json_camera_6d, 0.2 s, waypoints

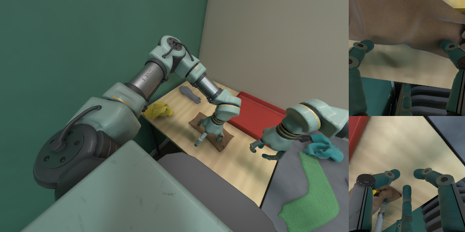R 375 151 507, 1 64 77, -55 65 -53, 30, tips 0 -23 146, 20 11 147, -20 12 146. L 160 105 618, -17 59 79, 96 28 -1, 128, tips 0 72 147, 62 -36 147, -62 -36 147. Base. Camera 588, 0 -64 -77
{"right": {"position": [0.375, 0.151, 0.507], "rotation": [0.836, 0.419, -0.354, -0.548, 0.645, -0.532], "gripper": 0.030, "thumb": [0.000, -0.023, 0.146], "index": [0.020, 0.011, 0.147], "middle": [-0.020, 0.012, 0.146]}, "left": {"position": [0.160, 0.105, 0.618], "rotation": [0.230, -0.758, 0.611, 0.959, 0.283, -0.010], "gripper": 0.128, "thumb": [0.000, 0.072, 0.147], "index": [0.062, -0.036, 0.147], "middle": [-0.062, -0.036, 0.147]}, "base": [0.000, 0.000, 0.000]}

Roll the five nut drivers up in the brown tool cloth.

{"right": {"position": [0.375, 0.151, 0.507], "rotation": [0.836, 0.419, -0.354, -0.548, 0.645, -0.532], "gripper": 0.030, "thumb": [0.000, -0.022, 0.146], "index": [0.019, 0.011, 0.146], "middle": [-0.020, 0.011, 0.146]}, "left": {"position": [0.168, 0.100, 0.623], "rotation": [0.230, -0.757, 0.611, 0.959, 0.283, -0.011], "gripper": 0.128, "thumb": [0.000, 0.072, 0.147], "index": [0.062, -0.036, 0.147], "middle": [-0.062, -0.036, 0.147]}, "base": [0.000, 0.000, 0.000]}
